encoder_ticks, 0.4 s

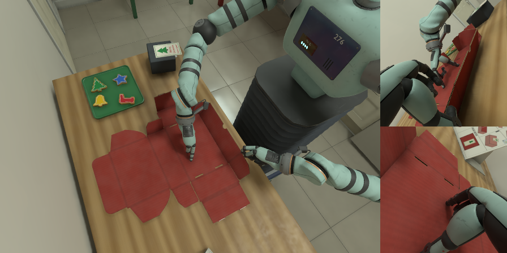R joints 56 26 -58 76 86 -60 -5, 503 6 10, 0 0 -100, 34 94 0, 62, tips 13 -12 103, 13 90 104, 5 36 62. L joints -3 46 -19 131 65 -47 -2, 354 150 67, 28 -32 -91, -59 69 -42, 26, tips 13 -13 91, 13 -66 91, 5 -36 62. Torso joints 294. Base. Camera 680 285 759, -25 -41 -87, -89 44 5
2688,2348,1384,2915,3029,1370,1988,62,13,-12,103,13,90,104,5,36,62,2015,2567,1830,3539,2789,1514,2022,26,13,-13,91,13,-66,91,5,-36,62,294,0,0,2048

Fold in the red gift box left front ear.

2681,2342,1382,2899,3029,1378,1971,47,13,-7,104,15,89,104,5,36,62,2040,2577,1814,3485,2828,1556,1965,26,13,-12,91,13,-65,91,5,-36,62,294,0,0,2048
